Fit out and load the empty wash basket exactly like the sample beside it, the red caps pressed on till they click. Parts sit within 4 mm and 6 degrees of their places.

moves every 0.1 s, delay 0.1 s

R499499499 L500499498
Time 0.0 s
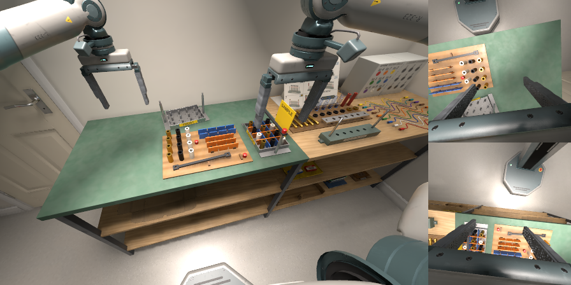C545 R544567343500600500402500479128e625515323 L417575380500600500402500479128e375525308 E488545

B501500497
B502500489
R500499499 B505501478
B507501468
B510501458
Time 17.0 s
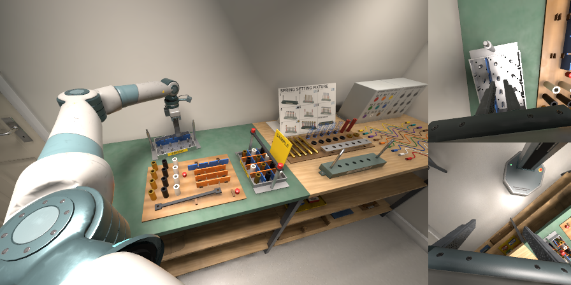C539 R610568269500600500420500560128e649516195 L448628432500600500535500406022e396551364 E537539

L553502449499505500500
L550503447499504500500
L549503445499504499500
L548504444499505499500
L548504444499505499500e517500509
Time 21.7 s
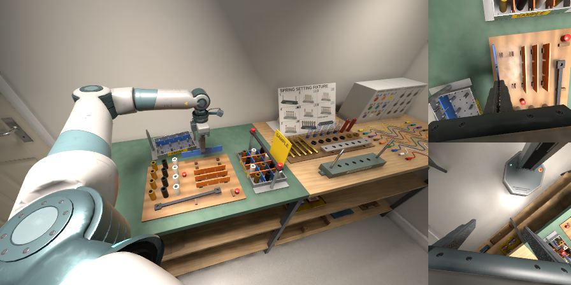C539 R610568269500600500420500560128e648516195 L480628401499600499528499404003e403550368 E537539

L437498539500494502500
L435499536501494502500
L436501533501495502500
L440504530501496502500
L450507525
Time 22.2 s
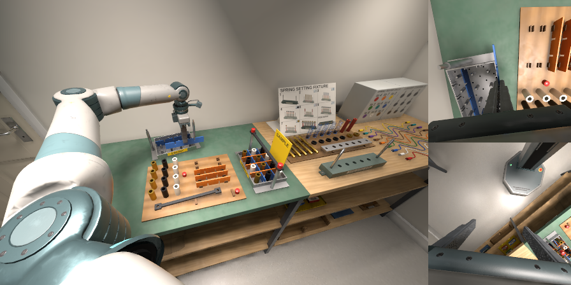C539 R610568269500600500420500560128e648516194 L455627418498600498536499407003e394551362 E537539

L465509517
L479508510
hold
hold
L499499499
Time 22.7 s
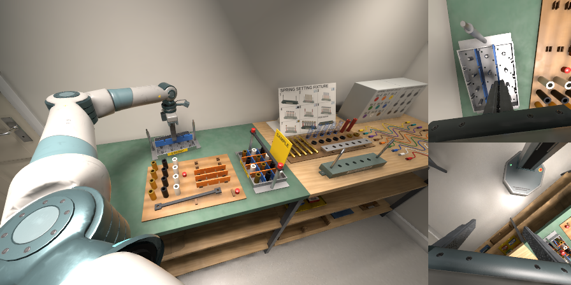C539 R610568269500600500420500560128e648516194 L441631425496600499538500408003e391552360 E537539

hold
hold
L500501498
L500503498
L500505498
L501506498
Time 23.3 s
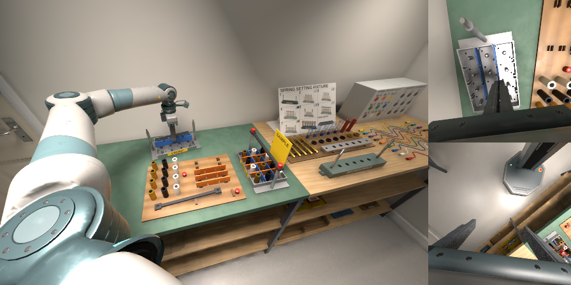C539 R610568269500600500420500560128e648516195 L441632425496600499538500408003e390552360 E537539

L502504499
L504502500500500499500
L503501500500500498500
L502502499501500497500
L500504499
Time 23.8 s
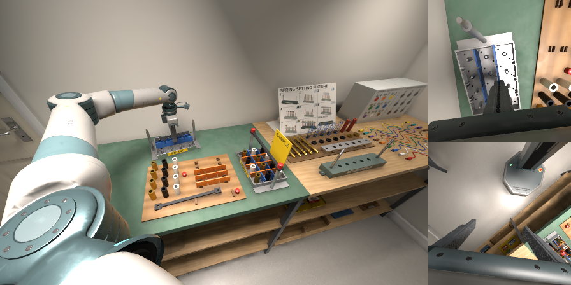C539 R610568269500600500420500560128e648516195 L442634425497600499538500408003e391553360 E537539

L499506498501500498500
L499509498e500498501
L499511498e502499501
L499510499
L499508499
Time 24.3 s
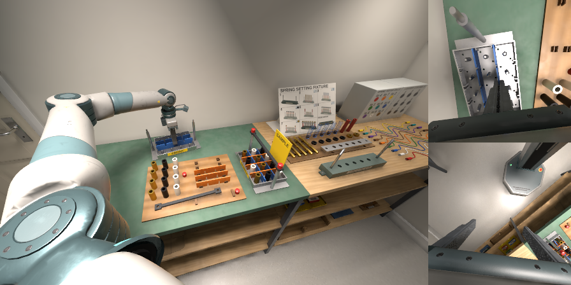C539 R610568269500600500420500560128e648516195 L441638425500600500538500408003e390553359 E537539

L499505499
L500502498
L500500498
hold
L500500498500500500500
hold
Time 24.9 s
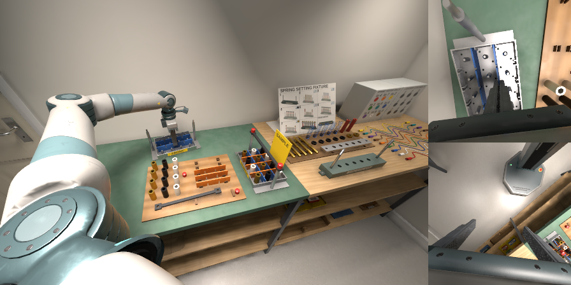C539 R610568269500600500420500560128e648516195 L441640425500600500538500408003e390554360 E537539

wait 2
L500499499500500500511
L500498499
L500495499
L500488498
L501476497
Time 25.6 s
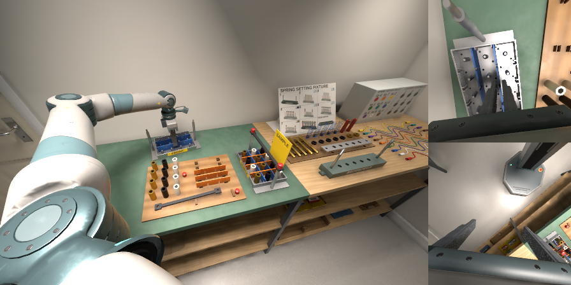C539 R610568269500600500420500560128e648516194 L441639425500600500538500408014e390554359 E537539

L505464494500501500508
L515457485500502500500
L527457475500503500500
L539467464500504500500
L547480457500505500500
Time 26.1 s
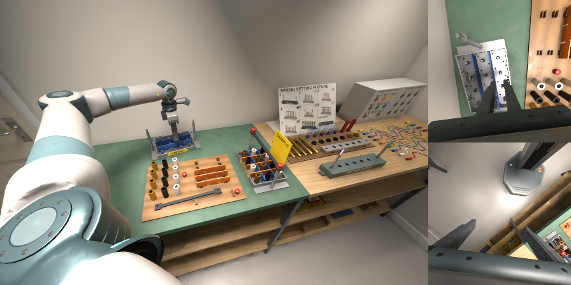C539 R610568269500600500420500560128e649516195 L447625420500600500536500407022e388551358 E537539

L551493452500505500500
L552501451499505500500e515497510
L552506450499505500500e520496513
L553509450499505500500
L552511450499505500500
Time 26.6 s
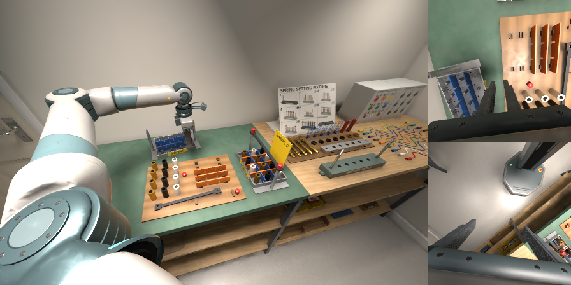C539 R610568269500600500420500560128e648516195 L467624402500600500529500404022e392550361 E537539

L552512451500504499500
L548513454500504499500
L543513459
L534510468499502500500
L524507477
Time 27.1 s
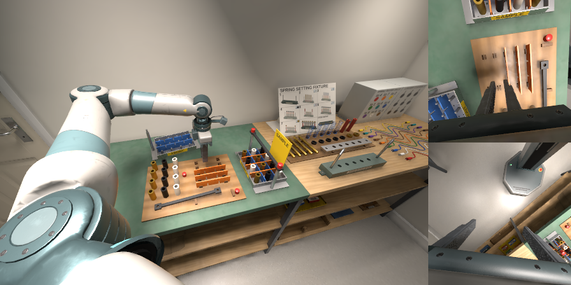C539 R610568269500600500420500560128e648516195 L487629384500600501524501403022e403550367 E537539

L513503486
L506501493
hold
hold
hold
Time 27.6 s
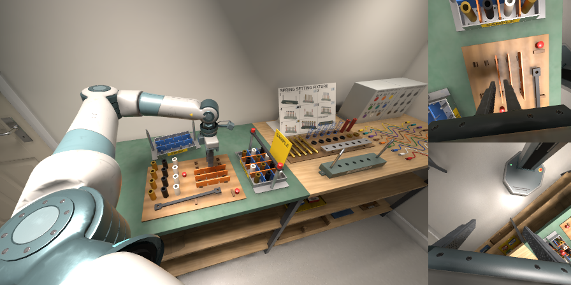C539 R610568269500600500420500560128e648516195 L492630379499600500524500403022e408551370 E537539

hold
L500503499
L499507499
L499515499
L500520499e503504502
L500520499
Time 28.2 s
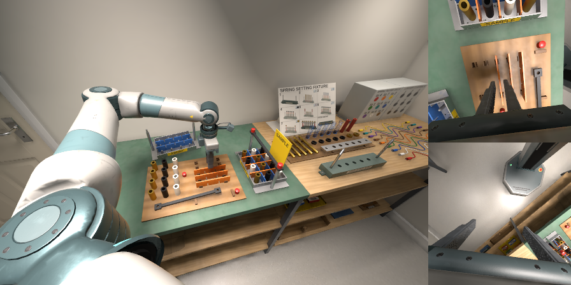C539 R610568269500600500420500560128e648516195 L492634379499600500524500403022e408552370 E537539

L500516499
L500510499
L499506499
hold
hold
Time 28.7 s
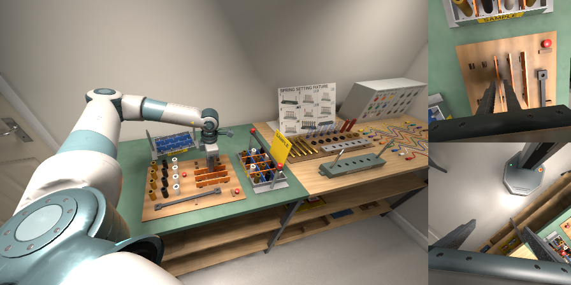C539 R610568269500600500420500560128e648516195 L492640379499600500524500403022e409554370 E537539

hold
L500499499500500499478
L500500499
hold
hold
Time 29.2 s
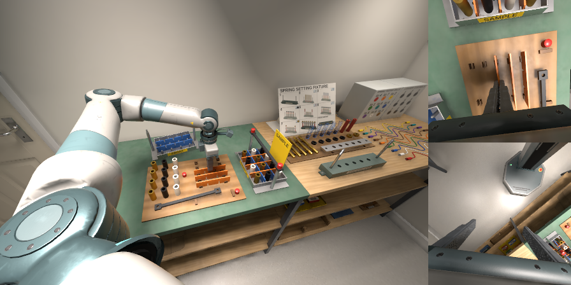C539 R610568269500600500420500560128e648516195 L492640379500600500524500403003e409554370 E537539

L500497499
L500493499
L498483501500501500500
L496471504500504500500
L491467510500510500500
L486470518501516500500
L481478524500521500500
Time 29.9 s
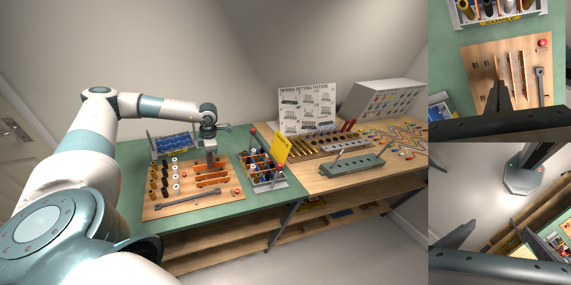C539 R610568269500600500420500560128e648516195 L490631381500600500517500402003e406551369 E537539

L479485529500524500500
L478489530500525500500
L477493531501525500500
L477494530501525500500
L476496530501526501500
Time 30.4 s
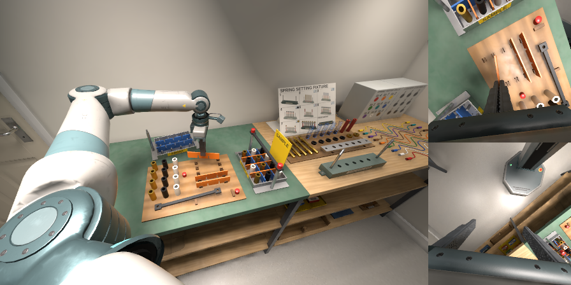C539 R610568269500600500420500560128e648516194 L483626392501600499487499401003e401550367 E537539

L476497530501526501500e495497497
L476497531500526500500
L477498531500526500500
L477498531500525500500
L477499531501525500500
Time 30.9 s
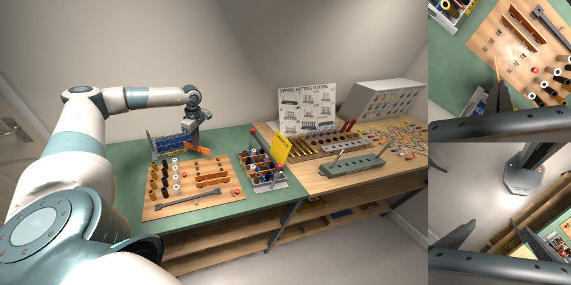C539 R610569269500600500420500560128e648517195 L473626405500600499453499412003e398550365 E537539

L477499531501525500500
L476499531501526500500
L476499530501526500500
L477500530501526500500
L477500530501526500500
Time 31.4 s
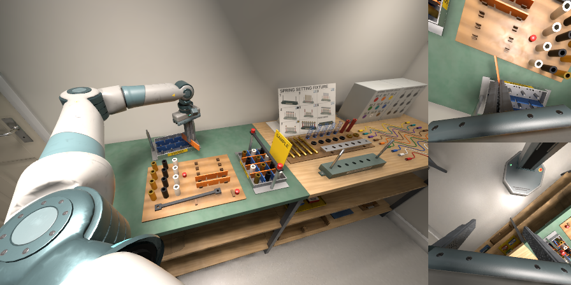C539 R610569269500600500420500560128e648517194 L464626418501600499425500434003e398551364 E537539

L476501533501523501500
L474503535501518501500
L476506533501512501500
Re499500502 L481508526e512501506
L487507516
